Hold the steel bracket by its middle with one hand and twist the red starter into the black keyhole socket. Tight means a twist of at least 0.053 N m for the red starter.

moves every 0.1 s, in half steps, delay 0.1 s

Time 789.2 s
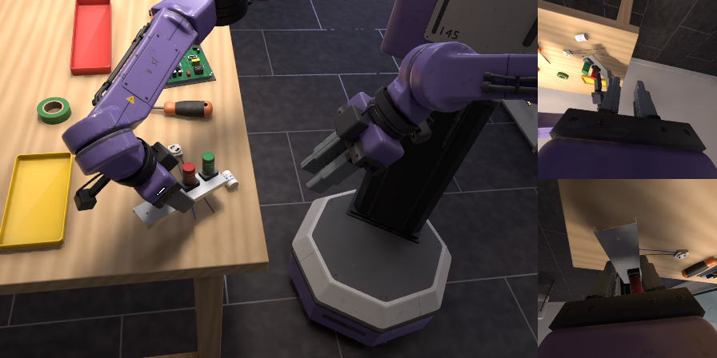C550 R474666371532588534427501568043e491604428 L530632354442581490519501402026e642567347

R355516589501414502500
R358520586502416501500
R371526579502422501500
R404544557502442501500
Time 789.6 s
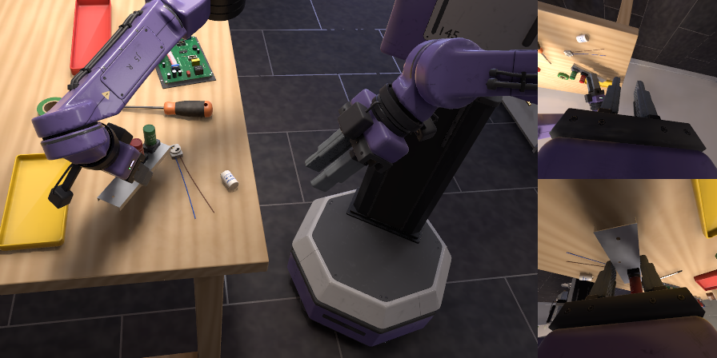C550 R453669384515588545405500531043e491602427 L531632354443581490519501402026e643566347

R442560535501464502500
R472560517
R490548505
R498528501
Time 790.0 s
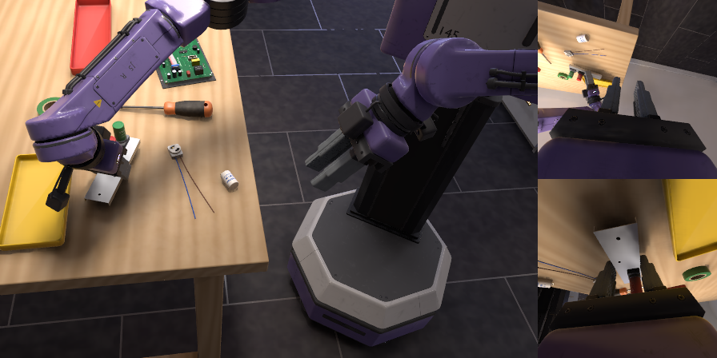C550 R446677389507588547401500516043e492606426 L531632354443581490519501402026e643566347

R500514500
L501498502
hold
hold
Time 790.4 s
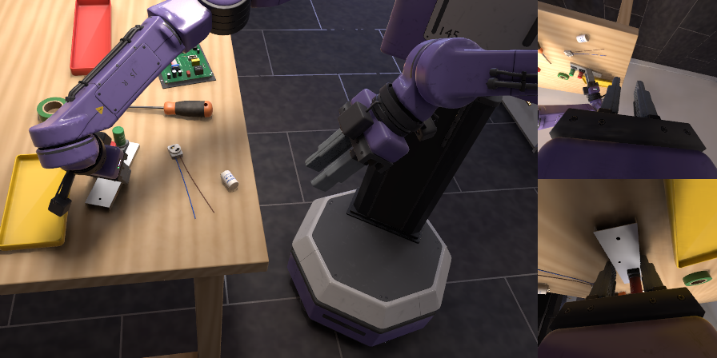C550 R446679389507588547401499516043e493607425 L531631355443581490519501402026e643566347

hold
R500500500498500499519
hold
R500500500
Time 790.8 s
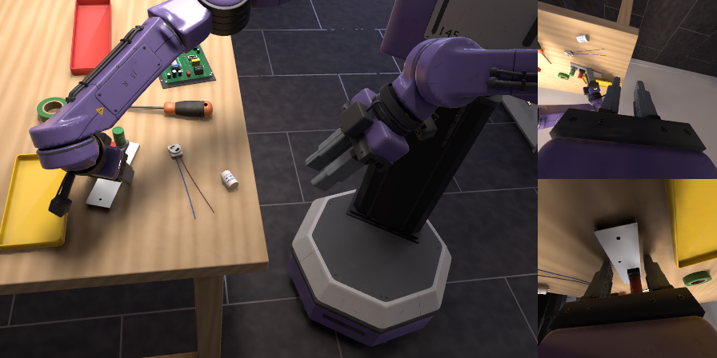C550 R446679389507588546401500516062e493607425 L531631355443581490518501402026e643566347

R500500500500500500500
hold
hold
hold
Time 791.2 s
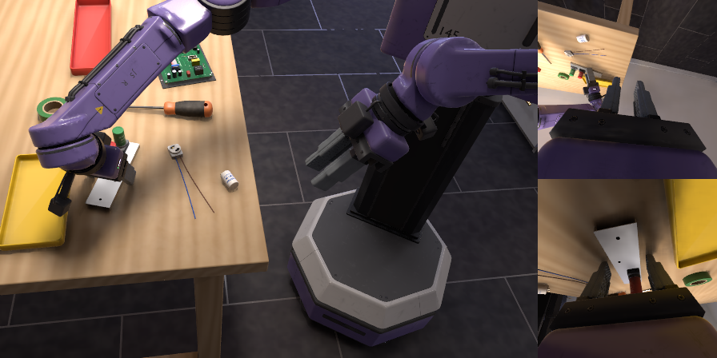C550 R446679389507588547401500516062e493607425 L531631355443581490519501402026e643566347

R501478498
R501452496
R499420481
R501396467
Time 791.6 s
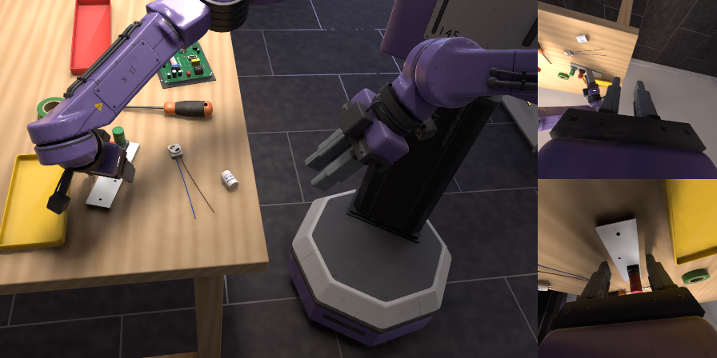C550 R446674388507588547401500516062e492604426 L531631355443581490519501402026e643566347

R510382459
R520380460
R520408473e498458499
hold
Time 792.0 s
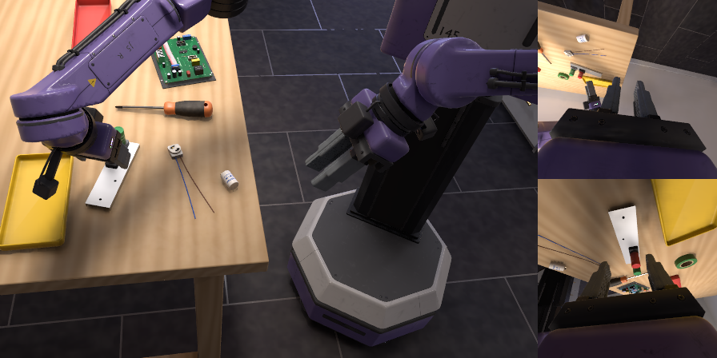C550 R448657382507588546401499516062e493596424 L531631354443581490519501402026e643566347

R507476498
hold
hold
hold
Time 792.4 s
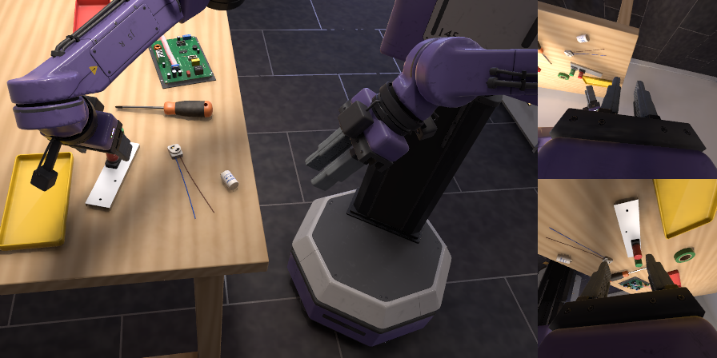C550 R448654382507588547401500516062e492595424 L531631355443581490519501402026e643567348

hold
hold
hold
hold
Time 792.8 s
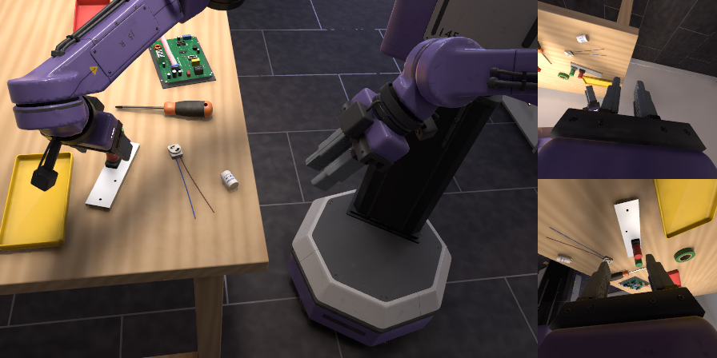C550 R448654382507588547401500516062e492595424 L531631355443581490519501402026e643567348

hold
hold
hold
hold
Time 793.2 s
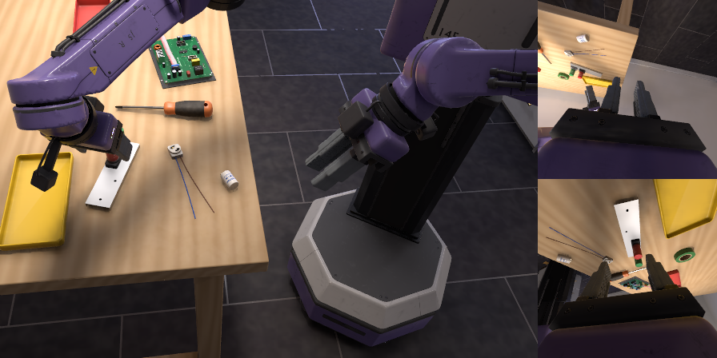C550 R448654382507588547401500516062e492595424 L531631355443581490519501402026e643567348

hold
hold
hold
hold
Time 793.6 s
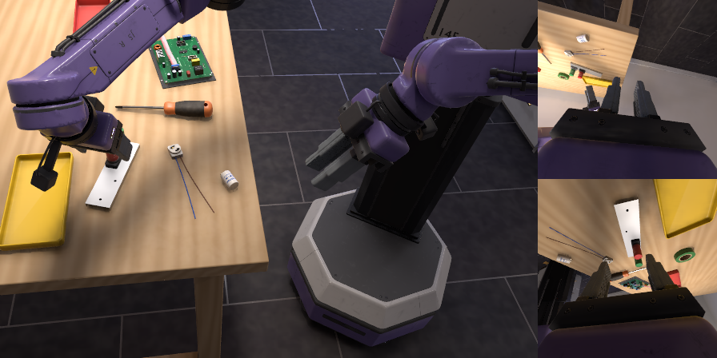C550 R448654382507588547401500516062e492595424 L531631355443581490519501402026e643567348

done
